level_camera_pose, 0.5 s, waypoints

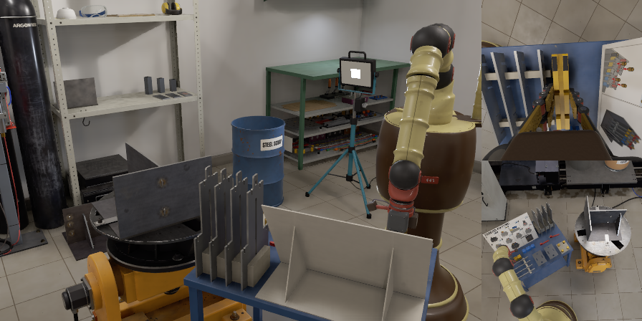R 445 741 1139, 0 100 0, -46 0 -89, 29. Base. Camera 1439, 0 34 94, 100 1 0
R611685535500600500454500411029 B500500500

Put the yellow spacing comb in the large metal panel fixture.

R613663540500600500454500411000 B500498500
